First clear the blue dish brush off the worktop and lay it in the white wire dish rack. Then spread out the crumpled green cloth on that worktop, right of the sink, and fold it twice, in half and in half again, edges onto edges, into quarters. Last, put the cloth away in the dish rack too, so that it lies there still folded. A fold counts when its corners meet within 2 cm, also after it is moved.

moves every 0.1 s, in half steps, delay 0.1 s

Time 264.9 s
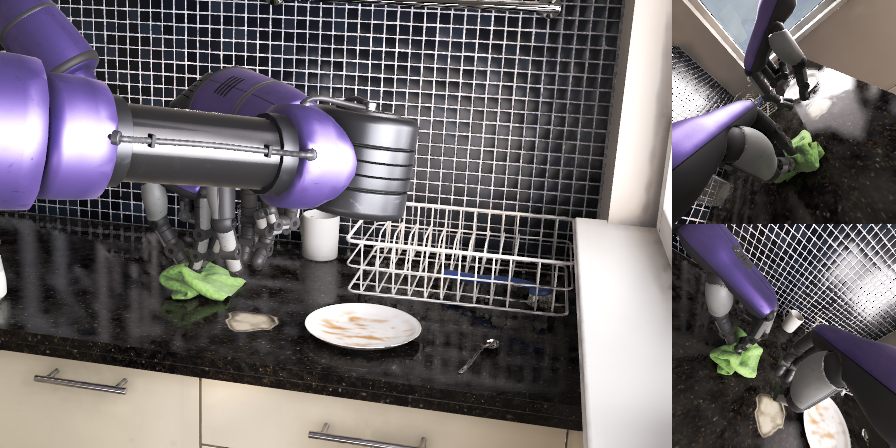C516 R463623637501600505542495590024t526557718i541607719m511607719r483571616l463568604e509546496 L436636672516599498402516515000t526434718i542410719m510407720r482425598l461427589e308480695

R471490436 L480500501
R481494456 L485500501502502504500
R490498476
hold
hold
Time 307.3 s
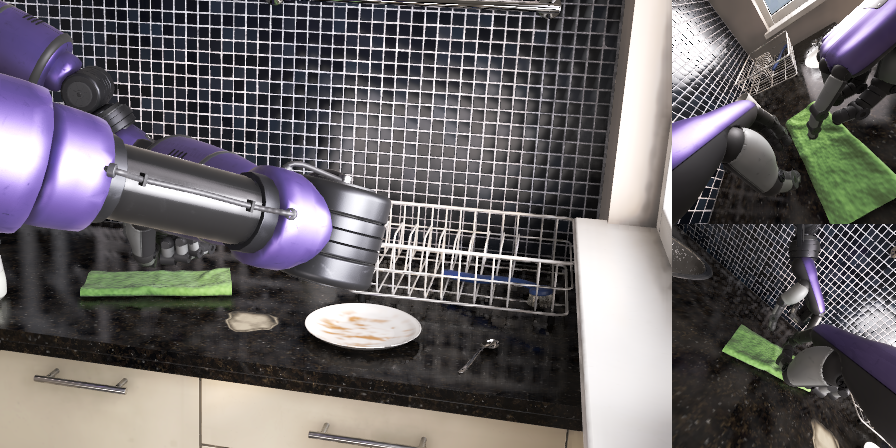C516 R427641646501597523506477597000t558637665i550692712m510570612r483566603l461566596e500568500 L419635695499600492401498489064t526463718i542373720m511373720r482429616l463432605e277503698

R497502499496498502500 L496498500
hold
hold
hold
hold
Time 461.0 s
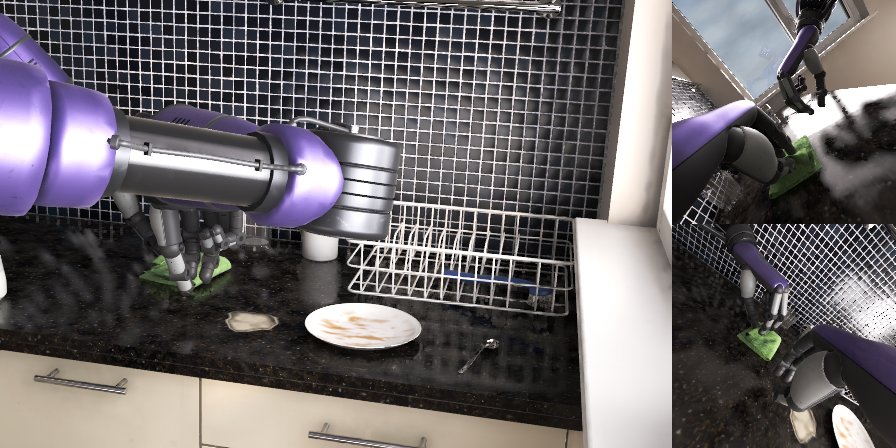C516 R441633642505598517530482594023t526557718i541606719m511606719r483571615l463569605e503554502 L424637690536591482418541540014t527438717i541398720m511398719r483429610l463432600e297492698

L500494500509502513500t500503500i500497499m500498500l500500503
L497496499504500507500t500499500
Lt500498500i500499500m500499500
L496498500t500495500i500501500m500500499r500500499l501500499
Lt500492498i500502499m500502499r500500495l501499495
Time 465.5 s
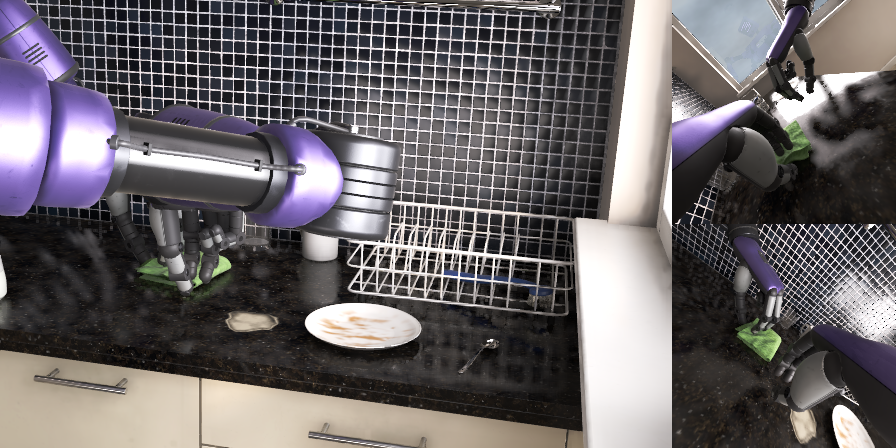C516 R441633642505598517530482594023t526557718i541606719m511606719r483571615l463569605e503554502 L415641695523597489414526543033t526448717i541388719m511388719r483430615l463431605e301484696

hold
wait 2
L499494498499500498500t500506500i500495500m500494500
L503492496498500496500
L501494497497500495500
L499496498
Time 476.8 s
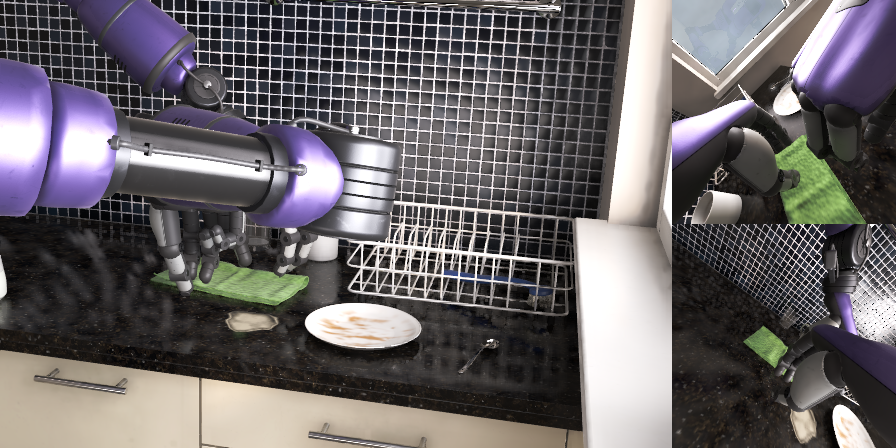C516 R441633642505598517530482594023t526557718i541606719m511606719r483571615l463569605e503554502 L469633671502600500410502544060t526461718i541375720m511375720r483429616l463432604e340488694

L444502527
L449502527
L457502522
L471502513
L485500506
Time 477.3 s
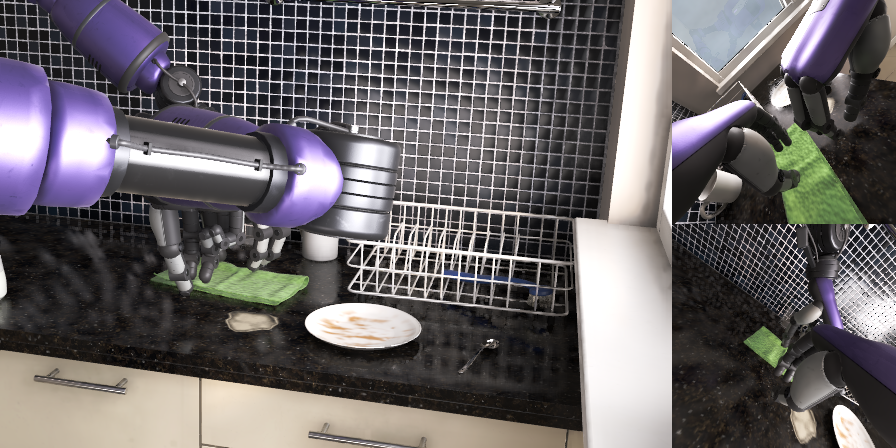C516 R441633642505598517530482594023t526557718i541606719m511606719r483571615l463569605e503554502 L458633677502600500410502544060t526461718i541375720m511375720r483429616l463432604e327490697

hold
hold
hold
L506512495501498502500
L515526490501496502500
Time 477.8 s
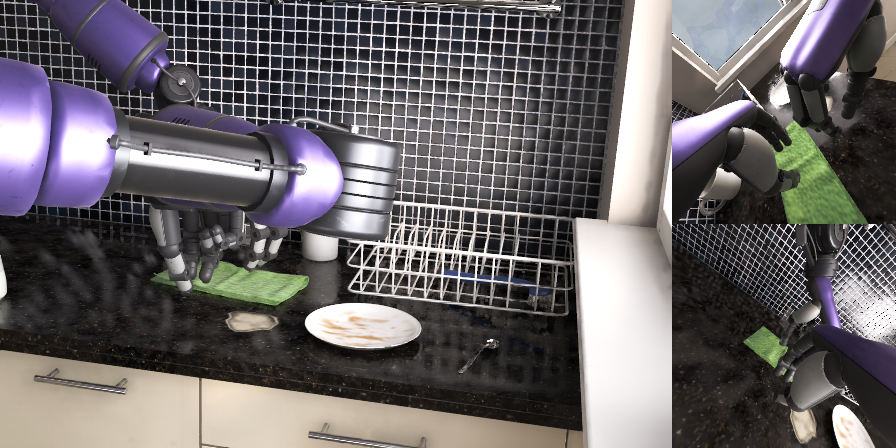C516 R441633642505598517530482594023t526557718i541606719m511606719r483571615l463569605e503554502 L458634677500600500410501544060t526461718i541375720m511375720r483429616l463432604e329490697

L515532490500494500500
L510526493
L503520496
L498516496
L499508498
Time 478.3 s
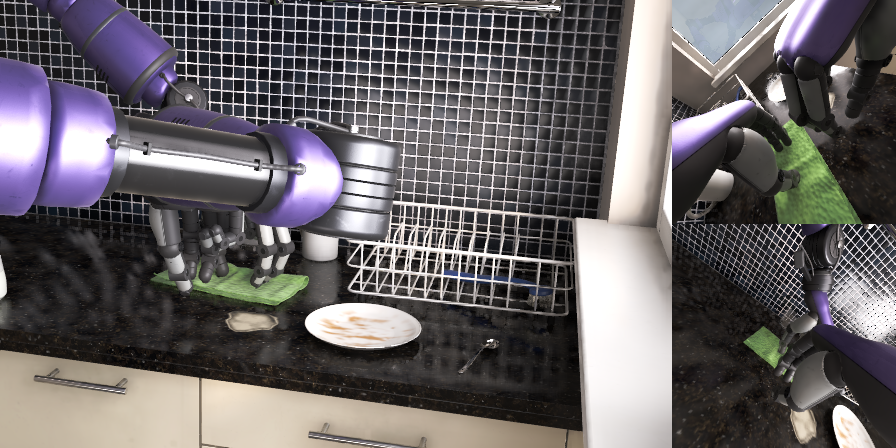C516 R441633642506598517530482594023t526557718i541606719m511606719r483571615l463569605e503554502 L461642676500600500409500542060t526461718i541375720m511375719r483429616l463432604e335493697

L497502499
hold
hold
Lt500494500i500504500m500504500
Li500505500m500505500
Lt500494500i500505500
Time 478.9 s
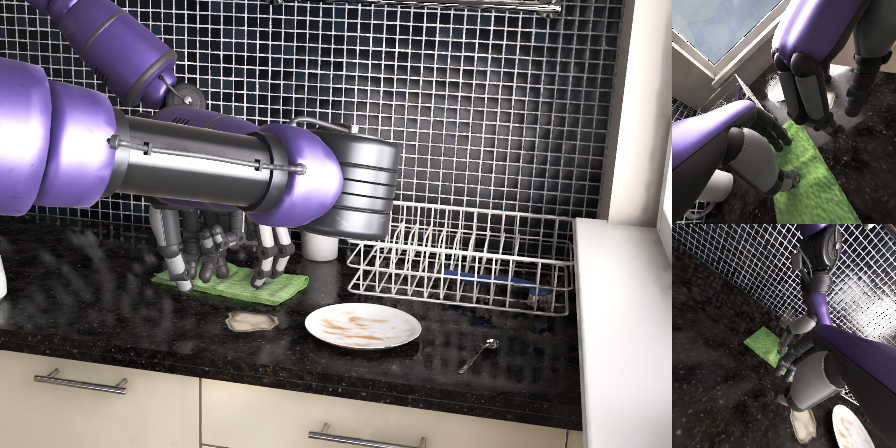C516 R441633642505598517530482594023t526557718i541606719m511606719r483571615l463569605e503554502 L461642676501600500409501542056t526459718i541377720m511377719r483429616l463432604e335493697

Lt500495500i500505500m500505500
Li500505500m500505500
Lt500496500i500505500m500505500
Lt500496500i500505500m500505500
Lt500495500i500505500m500505500
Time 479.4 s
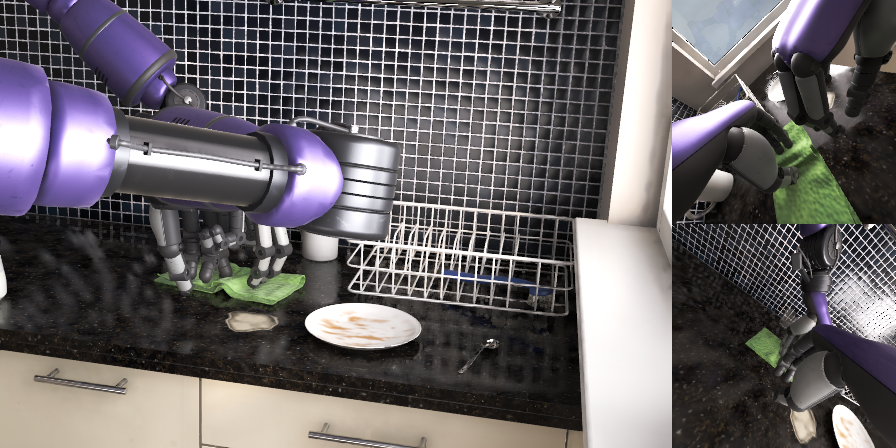C516 R441633642505598517530482594023t526557718i541606719m511606719r483571615l463569605e503554502 L461642676501600500409501542042t526453718i541385720m511384719r483429616l463432604e335493697

Lt500495500i500505500m500505500
Lt500495500i500506500m500505500
Lt500495500i500506500m500505500
Lt500495500i500506500m500505500
Lt500495500i500506500m500505500
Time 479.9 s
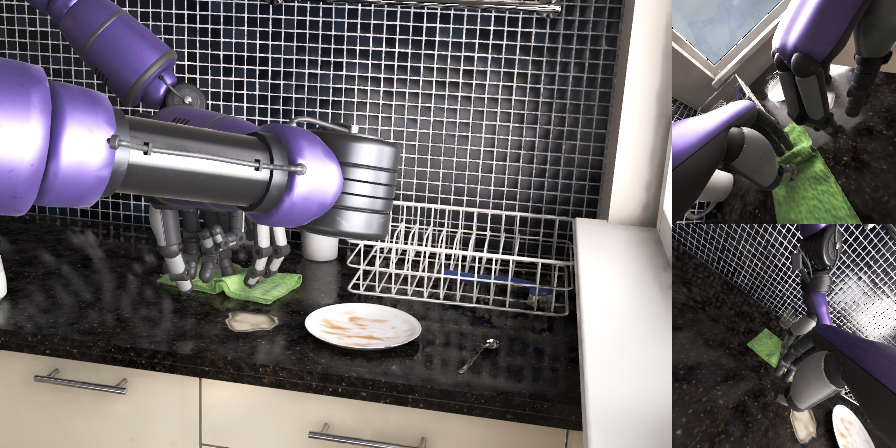C516 R441633642505598517530482594023t526557718i541606719m511606719r483571615l463569605e503554502 L461642676501600500409501542028t526447718i541393720m511392719r483429616l463432604e335493697

Lt500495500i500506500m500505500
Lt500494500i500506500m500505500
Lt500494500i500506500m500505500
Lt500494499i500506499m500505500
Lt500493499i500507499m500505500
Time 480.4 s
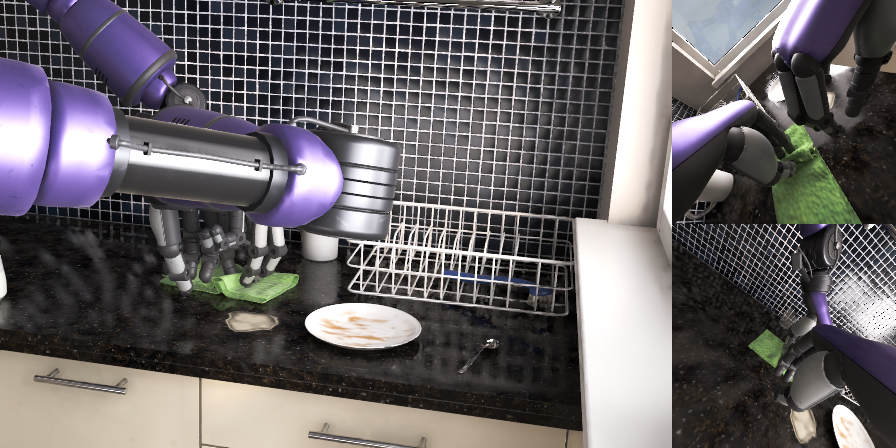C516 R441633642505598517530482594023t526557718i541606719m511606719r483571615l463569605e503554502 L461642676501600500409501542014t526440718i541401720m511399719r483429616l463432604e335493697

Lt500493500i500507500m500505500
Lt500499500m500506500
Li500507499m500506499
Li499502499m500507499
Lm500507499
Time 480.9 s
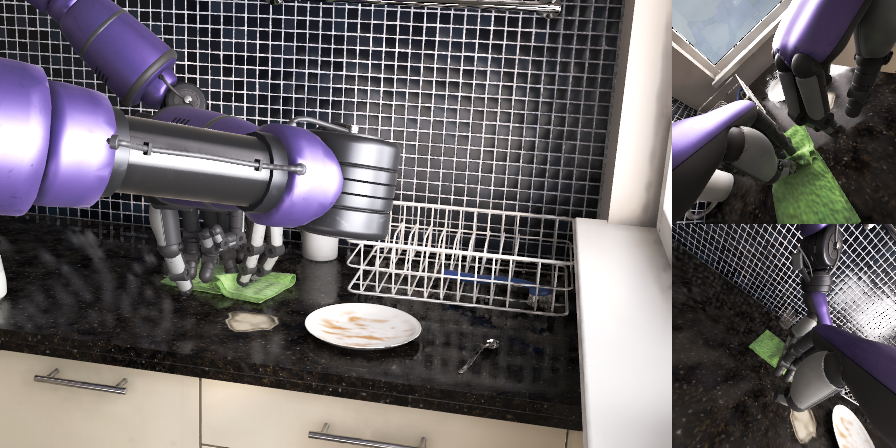C516 R441633642505598517530482594023t526557718i541606719m511606719r483571615l463569605e503554502 L461642676501600500409501542008t526441719i542408720m512405720r483429616l463432604e335493697

Lm499507499
Lt501490498i499505499m499503498r500500499
Lt502481495i499509497m499506496r500500496l501499496
Lt503473492i498513495m499510494r500500495
Lt503472491i497513495m499512494r500500495l502499495
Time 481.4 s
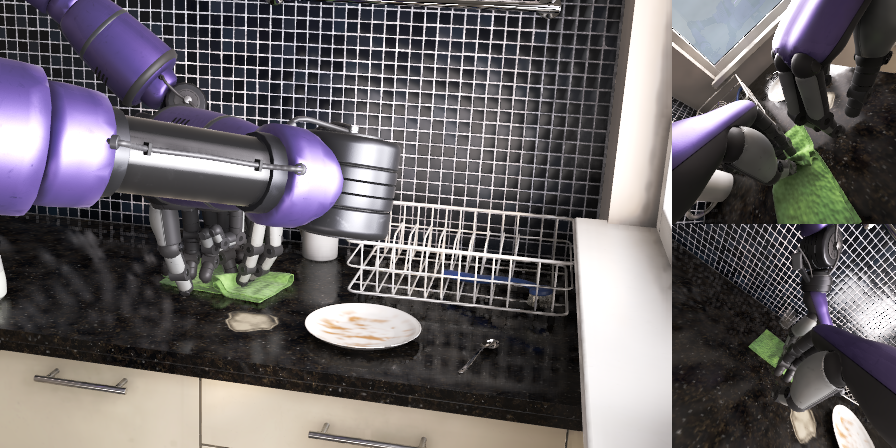C516 R441633642505598517530482594023t526557718i541606719m511606719r483571615l463569605e503554502 L461642676500600500409501542004t526439719i542409720m511408720r483429613l463431602e335493697

Lr500500495l501499496
Lr500499495l501499496
Lr499499495l500499496
Lr499499495l500499496
Lr499499495l500499496
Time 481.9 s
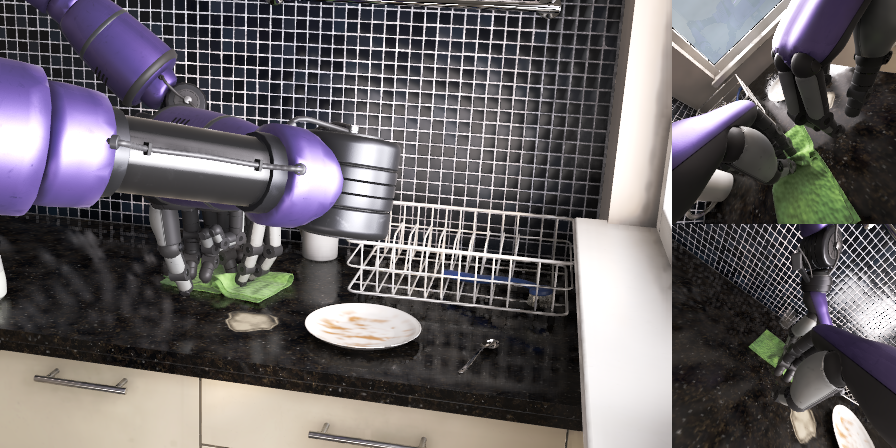C516 R441633642505598517530482594023t526557718i541606719m511606719r483571615l463569605e503554502 L461642676500600500409500542003t526438718i542410720m511408719r483429606l463430595e335493697

Lr500499495l500499496
Lr500499496l500499496
Lr500498497l500499497
Ll500498498
Lr499497499
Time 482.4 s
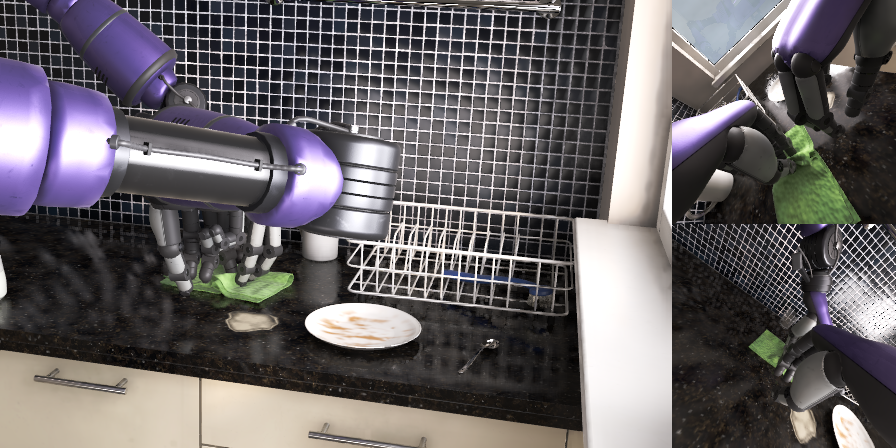C516 R441633642505598517530482594023t526557718i541606719m511606719r483571615l463569605e503554502 L461642676500600500409500542003t526438718i542410720m511408719r483426599l461427589e335493697

Lr499497499
Lr499498499
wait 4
L496486500
L494470501499500498500e498516505
L494458501498500496500
L491456500497500495500
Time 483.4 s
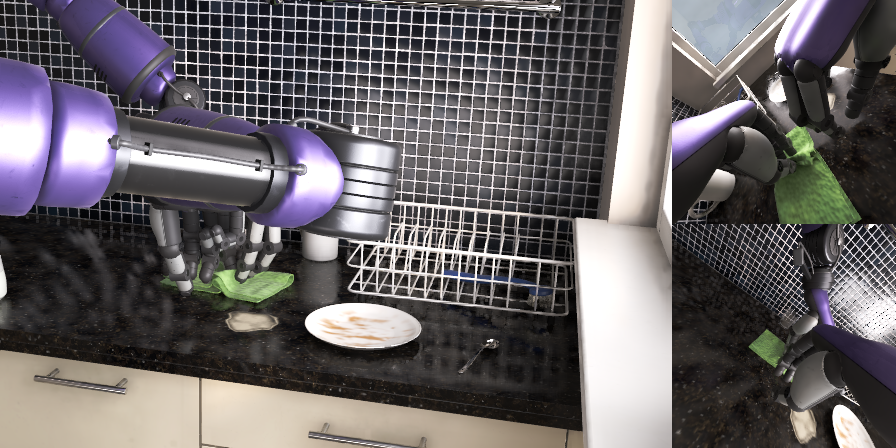C516 R442633642505598517530482594023t526557718i541606719m511606719r483571615l463569605e503554502 L460638676501600499409502541003t526438718i542409720m511408719r482425598l461426589e331491697

L489456501495500491500
L487454505495500487500
L481448507491500482500
L478440509488500477500
L474440511486500473500e412586521
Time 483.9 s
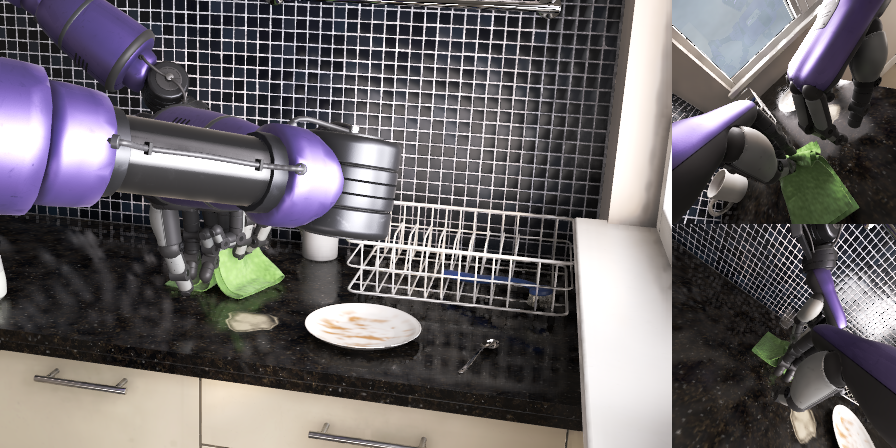C516 R441633642505598517530482594023t526557718i541606719m511606719r483571615l463569605e503554502 L458625677514599495410515541003t526438718i542409720m511408720r482425598l461426589e310497701

L474446511483500473500e418592516
L476458510483500473500e431594511
L479470511484500474500e454576506
L478478509484500474500e472556503
L480480508484500474500e488536502
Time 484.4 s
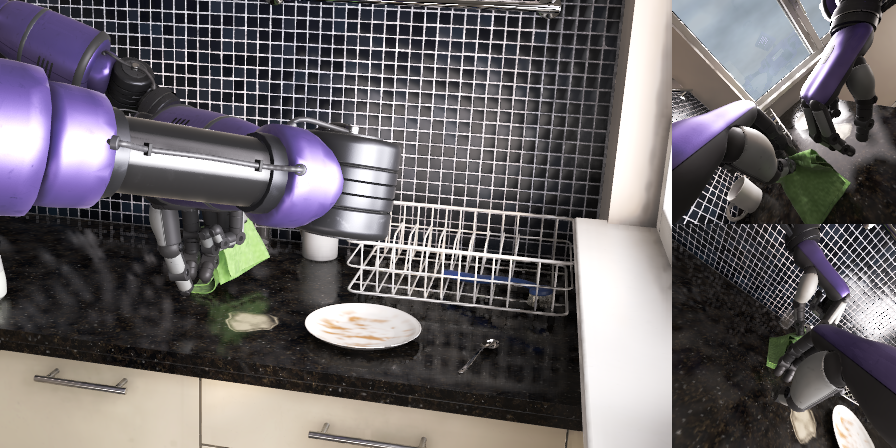C516 R441633642505598517530482594023t526557718i541606719m511606719r483571615l463569605e503554502 L454613679538591484417541538002t526437718i542409720m511407720r482425598l461426589e286515702

L482480509486500473500e499526503
L482482509487500475500e511514503
L482482509488500477500e521510505
L486488507490500481500e523508506
L489488506491500487500e536502508
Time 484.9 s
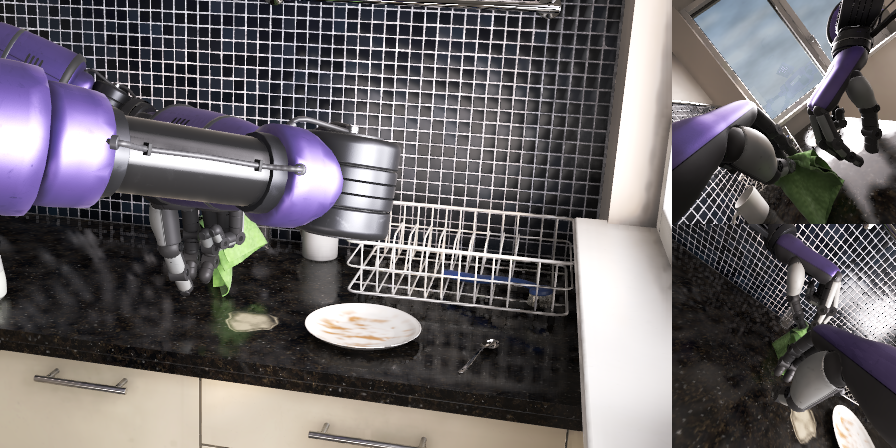C516 R441633642505598517530482594023t526557718i541606719m511606719r483571615l463569605e503554502 L451607680558577475430563532002t526436718i542408720m511407720r482425598l461426589e278519700

hold
hold
hold
hold
hold
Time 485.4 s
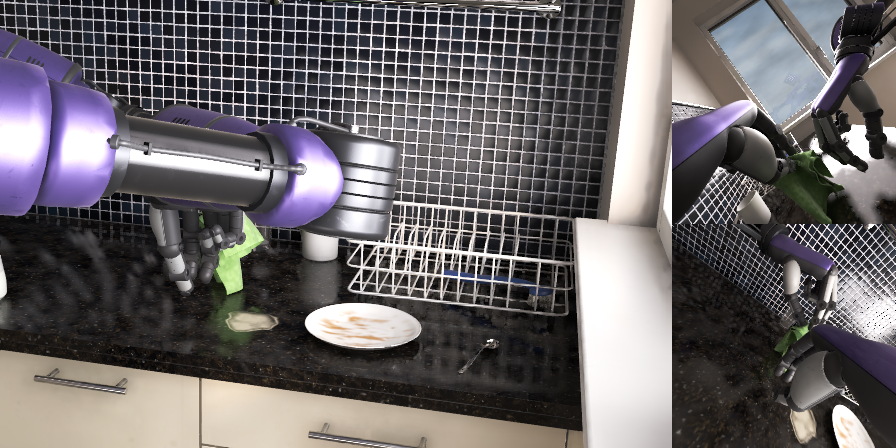C516 R441633642505598517530482594023t526557718i541606719m511606719r483571615l463569605e503554502 L451606680561574472432567531002t526436718i542408720m511407720r482425598l461426589e279519701

hold
hold
hold
hold
L508486507503500501500e555476510
